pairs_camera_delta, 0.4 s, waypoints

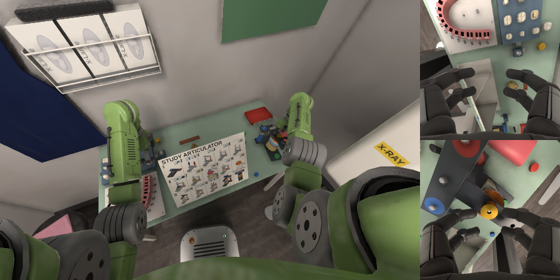R 384 -8 865, -4 61 79, 79 51 -34, 38, tips 18 -28 130, 18 27 130, -18 27 130, -18 -26 131. L -269 61 675, 0 56 83, -16 -82 55, 49, tips 18 32 130, 18 -32 131, -18 -32 130, -18 32 131. Base. Head -7 56. Camera 1659, 0 -56 -83

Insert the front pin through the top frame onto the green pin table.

R: position x=-45 y=-18 z=-6 rotation rx=+1.6 ry=-13.0 rz=-18.6 grip=-1 thumb thumb_x=+0 thumb_y=+1 thumb_z=+0 index index_x=+0 index_y=+1 index_z=+0 middle middle_x=+0 middle_y=+0 middle_z=+0 ring ring_x=+0 ring_y=+0 ring_z=+0 | L: position x=+0 y=+0 z=+0 rotation rx=+0.1 ry=+0.0 rz=+0.0 index index_x=+0 index_y=+0 index_z=+0 middle middle_x=+0 middle_y=+0 middle_z=+0 ring ring_x=+0 ring_y=+0 ring_z=+0 | base forward=+0 left=+0 turn_left=+0.0
